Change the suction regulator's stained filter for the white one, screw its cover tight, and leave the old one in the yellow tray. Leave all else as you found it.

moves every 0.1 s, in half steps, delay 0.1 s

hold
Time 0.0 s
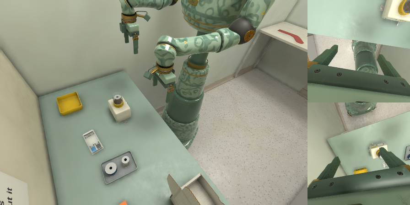C548 R475601435500600500547500412110e524553488 L514623374500600499453501588110e584556393

hold
Re485500513
hold
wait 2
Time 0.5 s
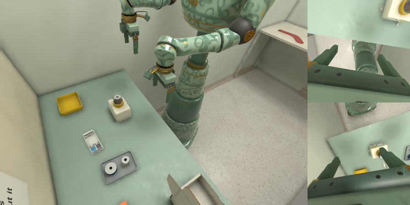C548 R475601435499600500548501412110e522553489 L514623374500600499453501588110e584556393

hold
B500500501
B501502507
B502504517
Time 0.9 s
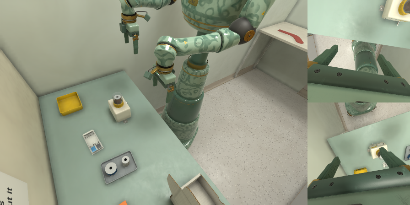C548 R475601435500600500548500412110e522553489 L515623374500600499453501588110e584556393

B503506528
B503509539
B504512548
B505513556
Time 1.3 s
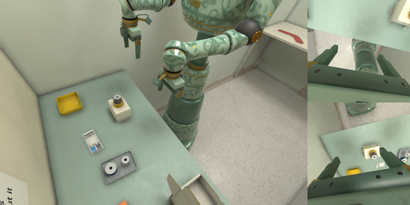C548 R478601421500600500556500417110e520553482 L523623365500600499444501583110e589556390

B506515563
B506516569
B506517573
B507518575
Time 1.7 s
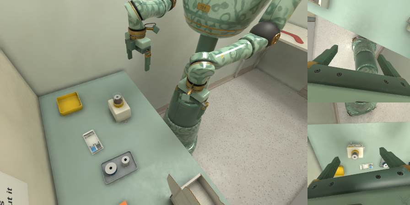C548 R488601395500600500572500430110e518553464 L544623349500600499429501570110e603556387

R504498502 B507519577
B507519577
B506518575
B506517572
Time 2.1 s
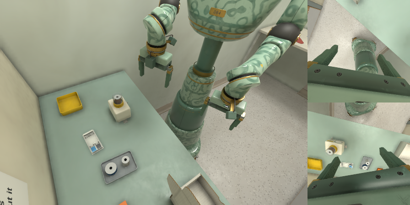C548 R507601368500600500586500449110e520553442 L573623336500600499414501552110e620556387

B506516568
B506514560
L499498502 B505512553
B504510545
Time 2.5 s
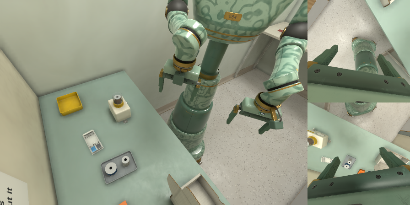C548 R528601349499600500594500467110e526553423 L598623330500600500406501533110e635556391

B503508535
B502506524
B502504514
hold
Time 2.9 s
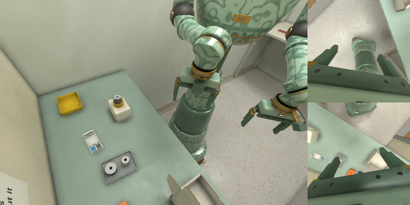C548 R539601341499600500597500477110e530553413 L611623330500600500403501524110e643556394

hold
hold
hold
hold
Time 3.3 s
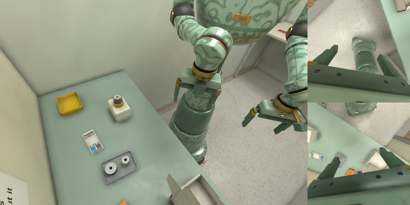C548 R539601341500600500597500477110e531553413 L611622330501600500403501524110e644556394

hold
hold
hold
hold
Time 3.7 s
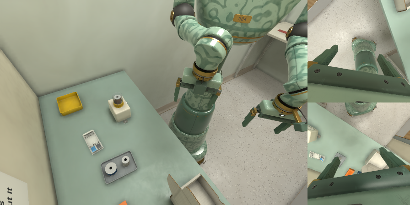C548 R539601341500600500597500477110e531553413 L611623330501600500403501524110e644556394

Re476498495
Re447494491
Re432490486
Re431484483
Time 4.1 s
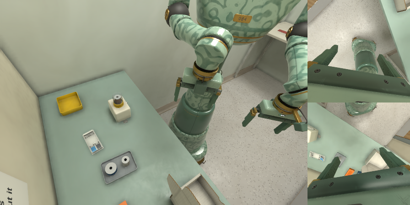C548 R540601341499600500597501477110e525553412 L611622330501600499403501524110e644556394

Re431478479
Re432472475
Re438468473
Re441464470
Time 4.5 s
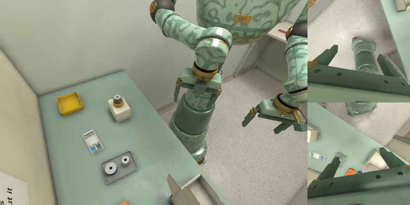C548 R539601341499600499597501477110e510548407 L611622330501600500403501524110e644556394

R496498503500502500500e446462470
R482490509500514500500e454472490
R467478520501528498500
R450466532501534498500
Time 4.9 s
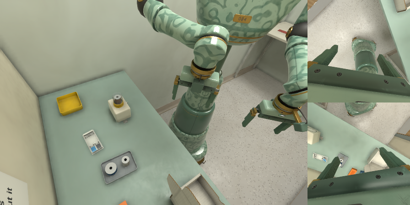C548 R537600342499600499595501470110e499541402 L611623330501600500403501524110e644556394

R435458540500536500500
R427454543500536500500
R424452544503536499500
R424452544502534501500
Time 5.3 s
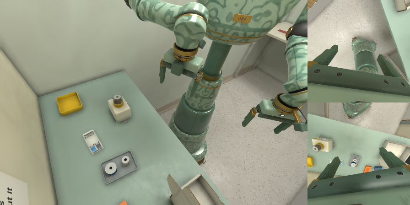C548 R522590351500600499583500445110e486538411 L611622330501600500403501524110e644556394

R425452542502534501500
R424452544502536501500
R423452546500536500500
R424450544500536500500
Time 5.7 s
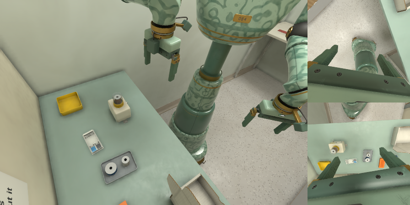C548 R506580361499600500566500425110e472529422 L611623330501600500403501524110e644556394

R424450544502536501500e451442557
R424452544502536501500
R424452544501536498500
R424452544500536500500
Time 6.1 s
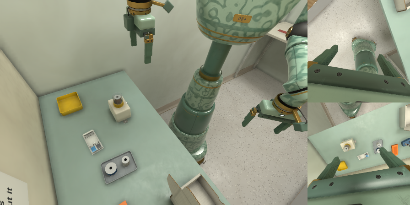C548 R489569371499600500542500409110e460515435 L611623330501600500403501524110e644556394

R426452545502534501500
R424450544502534501500
R424452544500536500500
R427454543500536500500
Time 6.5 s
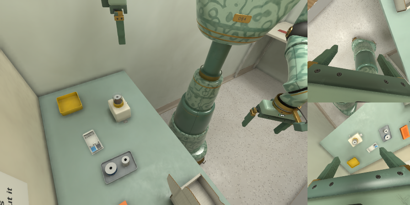C548 R472558380499600500517500401110e453494447 L611622330501600500403501524110e644556394

R433456539502534501500
R448464531502536501500
R464476521500534500500
R482488511500522500500
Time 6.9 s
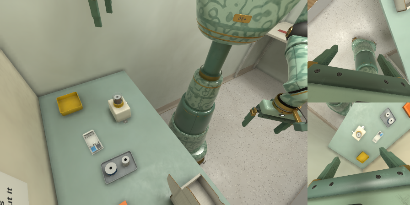C548 R460550388499600500489500401110e454470454 L611622330501600499403501524110e644556394

hold
R499498502
hold
hold
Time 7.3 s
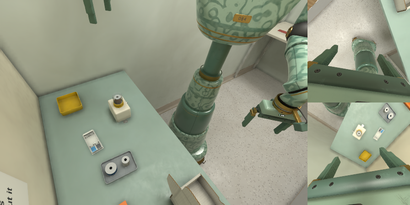C548 R458549389500600500483500402110e454466455 L611622330501600500403501524110e644556394

R502504501 L500502500
R502510501e501506498 L500508500e500510500
R500516500e502510496 L500516500e500520500
R500522500e502514496 L502524501e499526502
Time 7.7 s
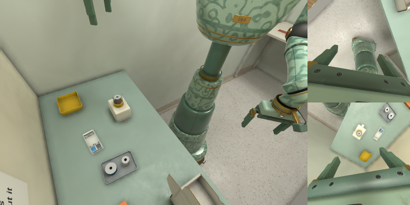C548 R458550389500600500483500401110e454466455 L611624330501600499403501524110e644557394

R500528500e502520496 L502530501e499532502
R500536500e502528496 L500536500e500538500
R500542500e502534496 L500540500e501542498
R500548500e500538496 L500546500e501542498
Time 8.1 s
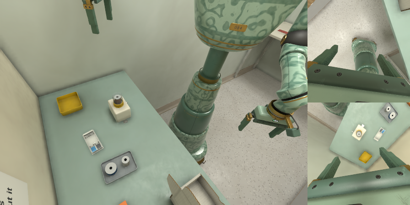C548 R458558389499600500483500401110e455471454 L611631330501600500403501524110e643564394

R500552500e498540495 L500554500e501540498
R502546501e500536496 L500548500e501540498
R502538501e501532498 L500538500e500540500
R502536501e501532498 L502536501e499540502
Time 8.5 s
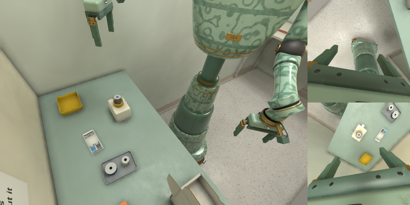C548 R458568389499600500483500401110e455480453 L611642330501600499403501524110e644573393

R500538500e501534498 L501538503e500540500
R500540500e502534496 L499540502e500540500
R500538500e502532496 L500540500e500540500
R500538500e501532498 L500540500e500540500
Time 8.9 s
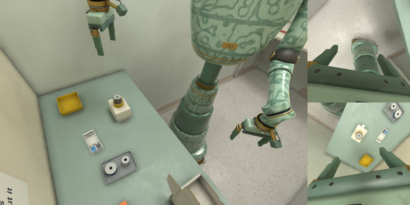C548 R458577389499600500483500401110e455488452 L611651330501600500403501524110e644582394

R502538501e501534498 L500538500e500540500
R502538501e502532496 L502536501e500540500
R500536500e502530496 L502536501e500540500
R500540500e502534496 L500542500e500540500
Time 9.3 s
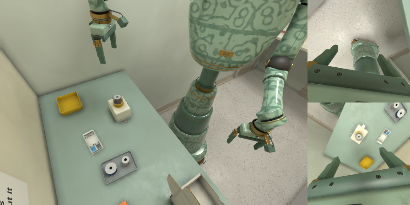C548 R458586389500600500483500401110e455495452 L611660330501600500403501524110e644591394

R500542500e502534496 L500542500e501540498
R499540502e502532496 L500538500e500540500
R501536503e502532496 L500536500e500540500
R502536501e502532496 L500538500e500540500
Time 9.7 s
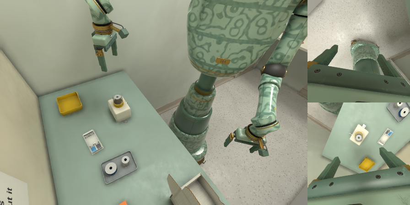C548 R458595389499600501483500401110e455502451 L611669330501600500403501524110e644600394

R500538500e503532495 L500538500e500540500
R500540500e501532494 L500540500e500540500
R500540500e501532494 L500540500e500540500
R502538501e503530495 L502538501e500542500
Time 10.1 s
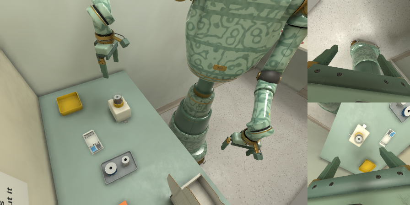C548 R458604389499600501483500401110e455509450 L611678330501600500403501524110e644608394

R502538501e503530495 L502538501e500542500
R500538500e503530495 L501538503e500542500
R500538500e502530492 L500538500e500542500
R500538500e502530492 L500540500e500542500
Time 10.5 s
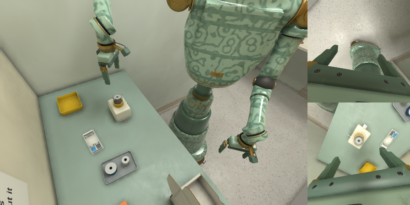C548 R458613389499600500483500401110e456516449 L611686330501600500403501524110e644618394

R500542500e502532492 L500542500e501542498
R500540500e502530492 L500540500e500542500
R500540500e502530492 L500538500e500542500
R502538501e503530493 L501540503e500542500
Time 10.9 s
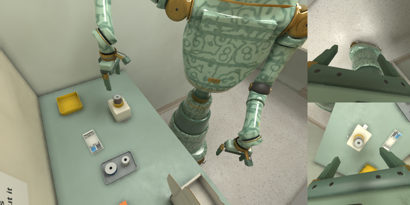C548 R458622389499600500483500401110e456523447 L611695330501600499403501524110e644627394

R502538501e504528491 L502540501e500542500
R500538500e504526491 L500538500e498542499
R500540500e503528488 L500538500e500542500
R499538502e505526489 L500538500e500542500
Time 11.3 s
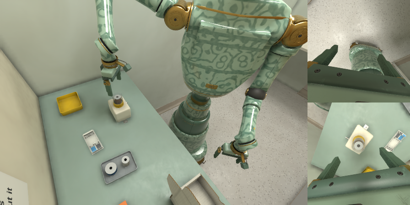C548 R458631389500600500483500401110e457529445 L611704330501600500403501524110e644636394

R499532502e507520490 L500534500e499542502
R500524500e508516493 L500524500e499540502
R502516501e508510493 L500518500e499528502
R502510501e503502493 L500512500e500514500
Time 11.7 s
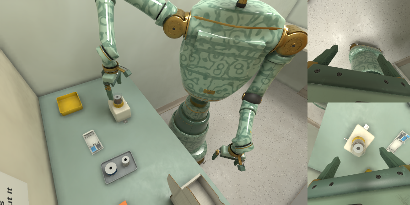C548 R458637389500600500483500401110e459534443 L611711330501600499403501524110e644646394

Re501498494
hold
hold
hold
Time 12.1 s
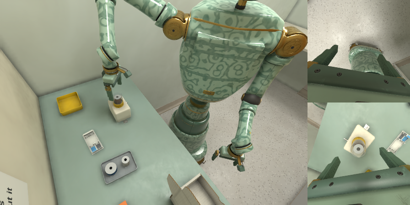C548 R458638389500600500483500401110e459534442 L611712330501600499403501524110e644647394

hold
R501520503500516500460
R503542504500532500460
R504560502500538500460
R502568501500538500486
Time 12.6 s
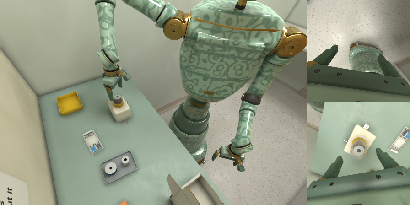C548 R458643389500600501471500404077e458536440 L611712330501600499403501524110e644647394

R500558500500538500500
R500538500499534502500
R502518501499520502500
hold
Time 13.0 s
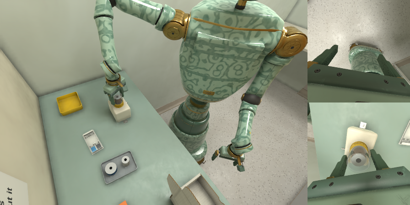C548 R458655389500600501446501416063e454545436 L611712330501600499403501524110e644647394

hold
R499500502500500500500
R499500502500500500460
R500500500500500500460
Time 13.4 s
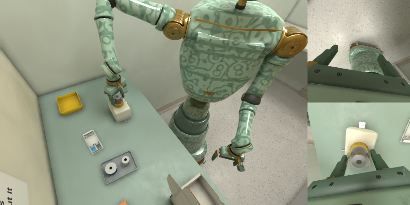C548 R458656389500600501443500418063e454546436 L611712330501600499403501524110e644647394

R500498500500500500460
R502500501500500500490
R502500501500492500490
R502498501500454500490
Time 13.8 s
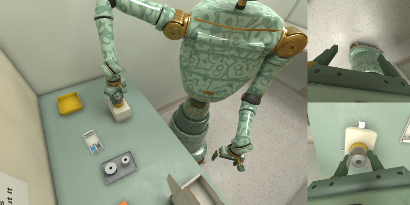C548 R458656389500600500444500417050e454546436 L611712330501600499403501524110e644647394

R502498501500414500500
R502498501500396500500
R502498501501392498500
R504498502501392498500
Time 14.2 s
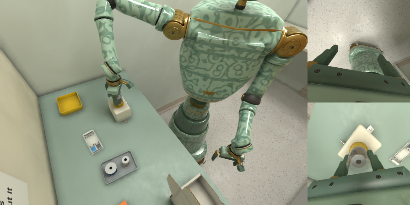C548 R458656389499600500504500400050e453547438 L611712330501600500403501524110e644647394

R504498502501392498500
R503498504501392498500
R503498504501394498500
R503498504501394498500
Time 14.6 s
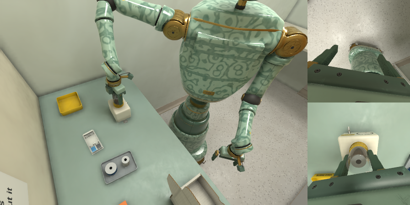C548 R458655389499600500576501435050e453550440 L611712330501600500403501524110e644647394

R503498504501392498500
R503498504501394498500
R502498505501394498500
R502498505501392498500
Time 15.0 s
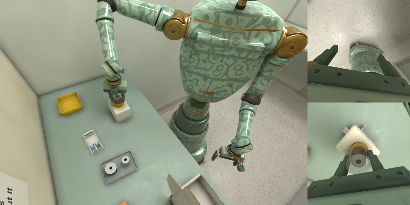C548 R458655388499600499599501511050e453552442 L611712330501600500403501524110e644647394

R500498504501394498500
R500498504501394498500
R500498504503394499500
R500498504503394499500
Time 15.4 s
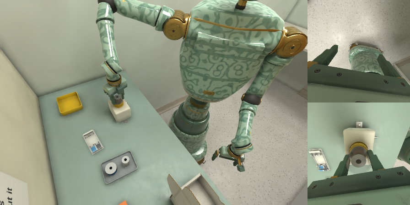C548 R459655389500600499560501580050e453553444 L611712330501600500403501524110e644647394

R498498504501392498500
R498498504503394499500
R498498504503394499500
R499498502501394498500
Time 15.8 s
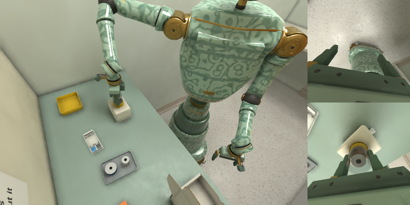C548 R459655389500600499483501599050e452554445 L611712330501600500403501524110e644647394

R499498502500392500500
R499496502500392500500
R499496502500392500500
R500496500500394500500
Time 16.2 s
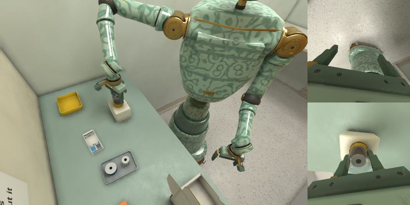C548 R459655389500600500416501554050e452555446 L611712330501600500403501524110e644647394

R500496500500400500500
R500496500500438500500
hold
hold
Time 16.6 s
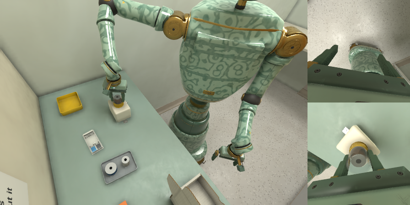C548 R458655389500600500400500500050e452556446 L611712330501600499403501524110e644647394

R501498498500500500500
hold
R501498498500500500513
hold
hold
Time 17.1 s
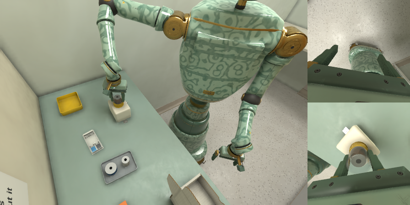C548 R458655389500600500400500499050e452556446 L611712330501600499403501524110e644647394

R501498503
R501500503500508500500
R502500501500546500500
R500500500502586501500
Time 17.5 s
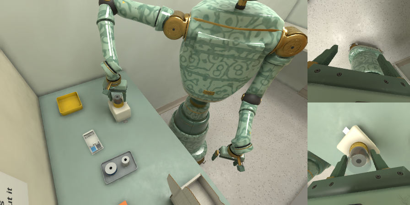C548 R459655389500600500400500502063e452556446 L611712330501600499403501524110e644647394

R500498500502602501500
R500498500500606500500
R499500502500608500500
R500500500500606500500
